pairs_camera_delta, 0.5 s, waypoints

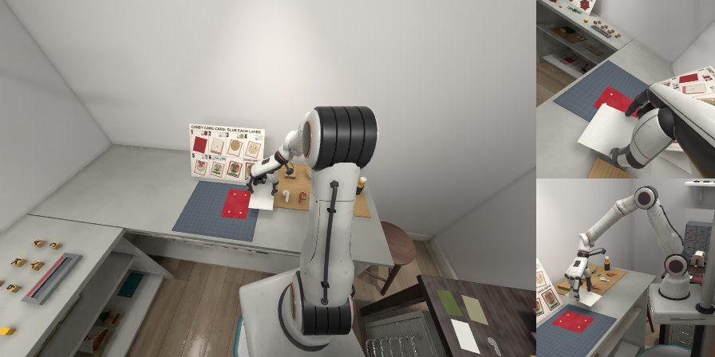R -28 62 864, -1 77 64, -99 -9 10, 56, tips 21 15 177, 21 119 178, 9 64 89, -14 60 80, -31 59 72. Base. Camera 1566, 0 -69 -72

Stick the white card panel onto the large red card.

position x=-114 y=+24 z=+18 rotation rx=-0.2 ry=+0.4 rz=+1.1 grip=-15 thumb thumb_x=+0 thumb_y=+7 thumb_z=+0 index index_x=+0 index_y=-7 index_z=+0 middle middle_x=+0 middle_y=+0 middle_z=+0 ring ring_x=+0 ring_y=+0 ring_z=+0 little little_x=+1 little_y=+0 little_z=+0 | base forward=+0 left=+0 turn_left=+0.0
